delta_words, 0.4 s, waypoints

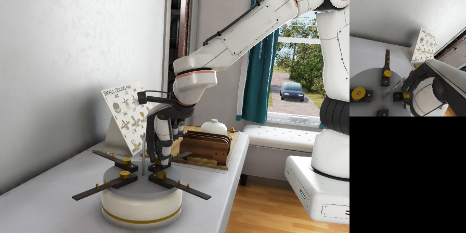R -26 306 801, -1 100 7, -38 -7 92, 13, tips 15 49 175, 34 82 177, 9 85 177, -15 61 80, -31 60 72. Base. Camera 432, 1 23 97, 100 -5 0

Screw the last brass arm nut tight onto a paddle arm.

R right 0 tipaway 0 close 13t506509498i499497499m499496499r500500500l501499500 B500500500
